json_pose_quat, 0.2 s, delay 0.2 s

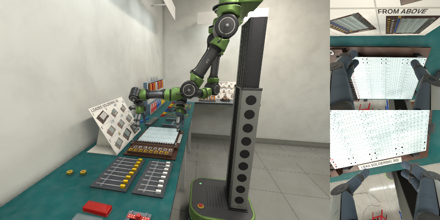R 326 142 83, 0 0 -100, -13 -99 0, 71, tips 0 -44 145, 12 43 146, -12 44 147. L 599 163 94, 0 0 -100, -9 -100 0, 119, tips 0 69 145, 12 -68 146, -12 -68 147. Base. Camera 206 1264 481, 19 -95 -24, -98 -19 0
{"right": {"position": [0.326, 0.142, 0.083], "rotation": [0.000, -0.998, 0.067, -0.001], "gripper": 0.071, "thumb": [0.000, -0.044, 0.145], "index": [0.012, 0.043, 0.146], "middle": [-0.012, 0.044, 0.147]}, "left": {"position": [0.599, 0.163, 0.094], "rotation": [0.001, 0.999, -0.047, 0.001], "gripper": 0.119, "thumb": [0.000, 0.069, 0.145], "index": [0.012, -0.068, 0.146], "middle": [-0.012, -0.068, 0.147]}, "base": [0.000, 0.000, 0.000]}

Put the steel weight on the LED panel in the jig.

{"right": {"position": [0.344, 0.091, 0.084], "rotation": [0.000, -0.992, 0.129, 0.000], "gripper": 0.068, "thumb": [0.000, -0.043, 0.145], "index": [0.012, 0.042, 0.146], "middle": [-0.012, 0.042, 0.147]}, "left": {"position": [0.629, 0.203, 0.118], "rotation": [-0.041, 0.990, -0.096, 0.099], "index": [0.012, -0.067, 0.146], "middle": [-0.012, -0.067, 0.147]}}
